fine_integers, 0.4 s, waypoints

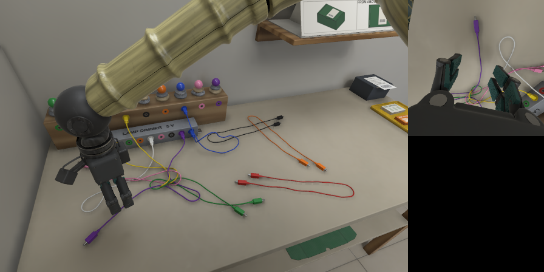R 723 -162 894, -1 -1 -100, 97 -26 -1, 69. Base. Camera 371 -55 1351, 48 -58 -66, -75 -66 4
72266,-16164,89401,24878,19166,-165,6875,0,0,0

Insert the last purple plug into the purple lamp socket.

71109,-10350,88809,20548,23788,-14,7209,6,0,-2
